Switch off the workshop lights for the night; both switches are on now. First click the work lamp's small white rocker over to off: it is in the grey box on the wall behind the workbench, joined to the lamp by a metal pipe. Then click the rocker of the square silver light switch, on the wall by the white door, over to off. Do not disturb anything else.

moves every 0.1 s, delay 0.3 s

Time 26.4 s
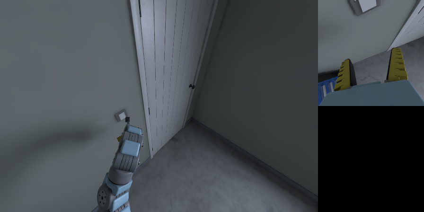C542 R451654346465582545581501559092e458626268

R502501495e499500500
Re502501501
hold
hold
hold
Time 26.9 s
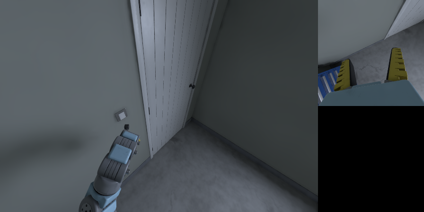C542 R455658334476590536583500556092e452621261

hold
hold
hold
hold
hold
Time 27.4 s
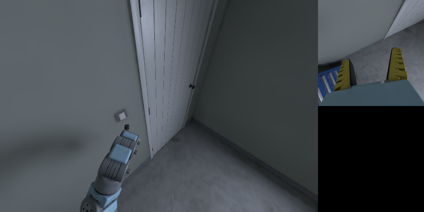C542 R455659334476590535583500556092e452622262

hold
hold
hold
hold
hold
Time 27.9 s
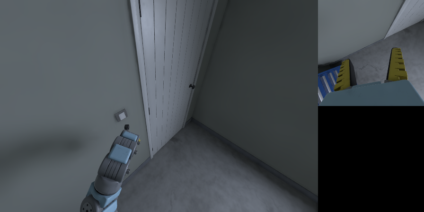C542 R455659334476590535583500556092e452622262

done
